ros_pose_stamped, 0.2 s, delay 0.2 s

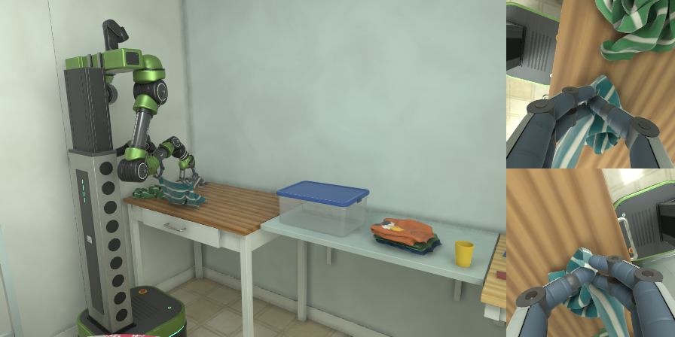R 309 -174 939, 10 0 -100, -96 25 -9, 0, tips 0 -6 142, 12 7 143, -12 6 144. L 307 107 940, 10 1 -100, 97 23 10, 0, tips 0 6 146, 12 -4 147, -12 -5 147. Base. Camera -900 -1712 1400, 73 65 -20, 66 -75 -2
right_pose: {position: {x: 0.3092, y: -0.1744, z: 0.9387}, orientation: {x: -0.611, y: 0.790, z: -0.028, w: 0.039}}
right_gripper: {position: 0.0000}
right_thumb: {thumb_x: 0.0000, thumb_y: -0.0061, thumb_z: 0.1416}
right_index: {index_x: 0.0115, index_y: 0.0065, index_z: 0.1433}
right_middle: {middle_x: -0.0115, middle_y: 0.0062, middle_z: 0.1438}
left_pose: {position: {x: 0.3070, y: 0.1069, z: 0.9401}, orientation: {x: 0.618, y: 0.784, z: 0.034, w: 0.036}}
left_gripper: {position: 0.0000}
left_thumb: {thumb_x: 0.0000, thumb_y: 0.0063, thumb_z: 0.1455}
left_index: {index_x: 0.0115, index_y: -0.0042, index_z: 0.1467}
left_middle: {middle_x: -0.0115, middle_y: -0.0050, middle_z: 0.1472}
base: {forward: 0.0000, left: 0.0000, turn_left: 0.000}

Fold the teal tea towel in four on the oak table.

right_pose: {position: {x: 0.3097, y: -0.1716, z: 0.9390}, orientation: {x: -0.612, y: 0.790, z: -0.029, w: 0.039}}
right_gripper: {position: 0.0003}
right_thumb: {thumb_x: 0.0000, thumb_y: 0.0104, thumb_z: 0.1318}
right_index: {index_x: 0.0115, index_y: -0.0061, index_z: 0.1373}
right_middle: {middle_x: -0.0115, middle_y: -0.0073, middle_z: 0.1374}
left_pose: {position: {x: 0.3078, y: 0.1094, z: 0.9397}, orientation: {x: 0.618, y: 0.784, z: 0.033, w: 0.037}}
left_thumb: {thumb_x: 0.0000, thumb_y: -0.0208, thumb_z: 0.1291}
left_index: {index_x: 0.0115, index_y: 0.0166, index_z: 0.1352}
left_middle: {middle_x: -0.0115, middle_y: 0.0171, middle_z: 0.1354}
base: {forward: -0.0077, left: -0.0334, turn_left: 0.003}
